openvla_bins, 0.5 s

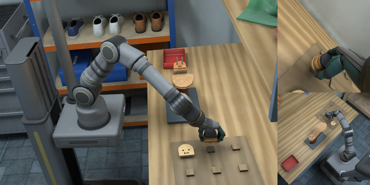R 269 173 1310, 10 79 60, 99 -8 -7, 45, tips 13 10 105, 18 67 105, 3 68 105. Base. Camera 1002, -10 -80 -58

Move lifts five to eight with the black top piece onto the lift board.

131 150 140 128 128 128 95 128 128 128 128 128 128 128 128 128 128 128 128
